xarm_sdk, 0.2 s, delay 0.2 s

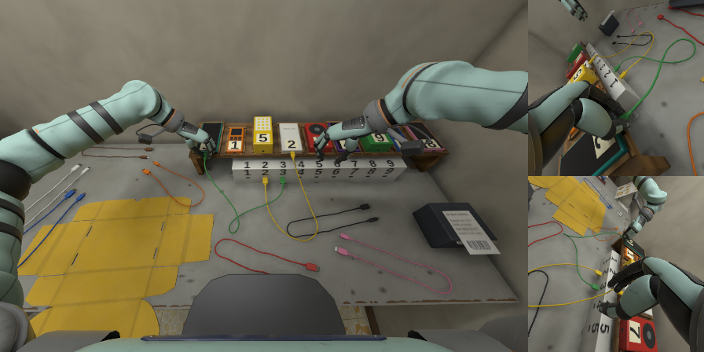R 410 -162 218, 1 0 -100, 34 94 0, 27, tips 12 19 105, 20 59 106, 5 59 105. L 504 186 126, 0 -1 -100, 0 100 -1, 6, tips 15 -30 103, 18 -50 106, 5 -49 105. Base. Head 0 48. Camera 122 -1 536, 59 0 -81, 0 -100 0
right.set_servo_cartesian([409.5, -161.8, 217.9, 179.9, 0.3, 160.1])
right.set_gripper_position(281)
right.move_thumb(12.5, 19.5, 104.6)
right.move_index(19.6, 58.7, 105.8)
right.move_middle(5.4, 58.7, 105.1)
left.set_servo_cartesian([504.0, 185.5, 126.1, -179.6, 0.1, -179.9])
left.set_gripper_position(67)
left.move_thumb(15.0, -30.2, 103.2)
left.move_index(17.8, -49.6, 105.7)
left.move_middle(4.6, -48.7, 105.1)
base.move(0.0, 0.0, 0.0)
head.move(-0.1, 48.1)

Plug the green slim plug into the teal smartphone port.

right.set_servo_cartesian([409.9, -161.7, 217.8, 179.9, 0.3, 160.1])
right.move_thumb(12.8, 19.7, 104.6)
left.set_servo_cartesian([504.7, 186.1, 125.7, -179.7, 0.2, -179.8])
left.set_gripper_position(89)
left.move_thumb(15.0, -29.1, 103.2)
left.move_index(17.8, -50.7, 105.7)
left.move_middle(5.0, -49.9, 105.2)
base.move(-0.2, 0.0, 0.0)
